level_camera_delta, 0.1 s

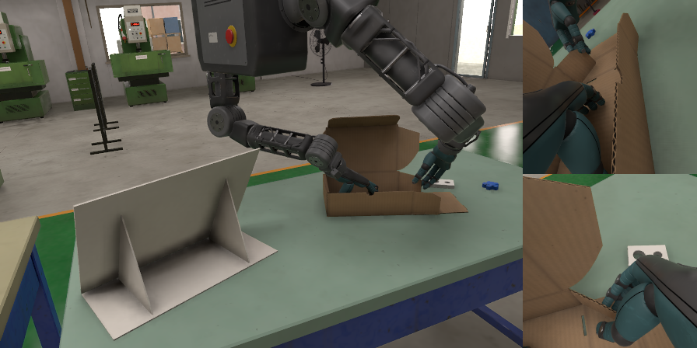R 449 460 1100, -61 79 1, 53 39 75, 20, tips 16 30 124, 21 64 125, 4 65 126, -12 65 122. L 249 514 1054, 0 100 8, -95 2 -31, 96, tips 15 25 115, 21 -119 116, 4 -120 117, -13 -120 114. Base. Camera 521, -2 35 94, 100 7 0

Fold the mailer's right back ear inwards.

R483497490486518506499t500501499i500500500m500499500r500500500 L492517498498501506500t504500500i500500500m506507505r500500500
